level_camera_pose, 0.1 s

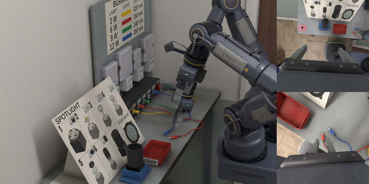R 135 856 1681, -25 97 -6, -25 0 97, 26. L 123 585 1329, -27 96 12, 40 -1 92, 110. Base. Camera 926, -1 39 92, 100 2 0
R534714670475597494475500597026 L531646582473596512540499592110 B500500500

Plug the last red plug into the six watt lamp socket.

R534715670475597494475500597026
